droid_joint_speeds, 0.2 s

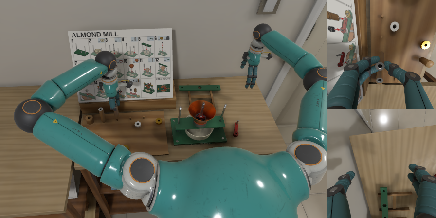R joints 115 62 -78 62 98 -92 -150, 644 -292 97, 0 0 -100, -100 7 0, 122, tips 0 -71 145, 12 69 147, -12 69 147. L joints 126 92 -93 108 -74 85 -140, 484 331 113, 0 0 -100, -100 1 0, 8, tips 0 13 145, 12 -12 146, -12 -13 146. Torso joints 372. Base. Camera -191 207 890, 63 -8 -77, -9 -100 2

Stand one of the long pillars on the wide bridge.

[0.00, 0.00, 0.00, 0.00, 0.00, 0.00, 0.00, 0.03, 0.000, 0.000, 0.000, 0.000, 0.000, 0.000, 0.000, 0.000, 0.000, 0.25, -0.12, 0.24, 0.02, 0.21, 0.38, 0.16, 1.00, 0.000, -0.010, -0.002, 0.000, 0.005, -0.001, 0.000, 0.008, -0.004, 0.000, 0.000, 0.000, 0.00]
